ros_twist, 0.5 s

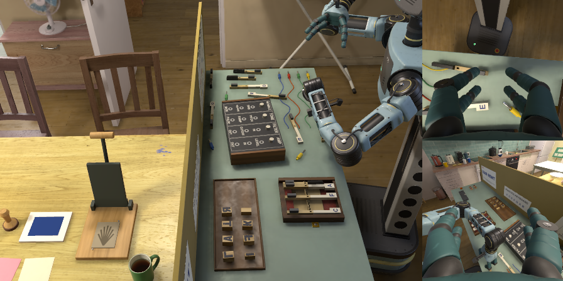R 361 88 483, 30 87 -39, 94 -34 -4, 112, tips 19 -66 131, 19 66 131, -19 66 131, -19 -66 131. L 312 117 89, -31 -8 -95, -27 96 1, 41, tips 19 29 131, 19 -29 131, -19 -29 131, -19 29 131. Base. Camera 417 1523 1264, 19 -72 -67, -97 -22 -4

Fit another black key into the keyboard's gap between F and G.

right_twist: {linear: {x: 0.000, y: -0.002, z: 0.000}, angular: {x: 0.00, y: 0.00, z: 0.00}}
right_gripper: {position: 0.112}
right_thumb: {thumb_x: 0.000, thumb_y: 0.000, thumb_z: 0.000}
right_index: {index_x: 0.000, index_y: 0.000, index_z: 0.000}
right_middle: {middle_x: 0.000, middle_y: 0.000, middle_z: 0.000}
right_ring: {ring_x: 0.000, ring_y: 0.000, ring_z: 0.000}
left_twist: {linear: {x: -0.018, y: -0.046, z: -0.032}, angular: {x: -0.02, y: 0.12, z: -0.21}}
left_gripper: {position: 0.042}
left_thumb: {thumb_x: 0.000, thumb_y: 0.000, thumb_z: 0.000}
left_index: {index_x: 0.000, index_y: 0.000, index_z: 0.000}
left_middle: {middle_x: 0.000, middle_y: 0.000, middle_z: 0.000}
left_ring: {ring_x: 0.000, ring_y: 0.000, ring_z: 0.000}
cmd_vel: {linear: {x: 0.000, y: 0.000}, angular: {z: 0.000}}
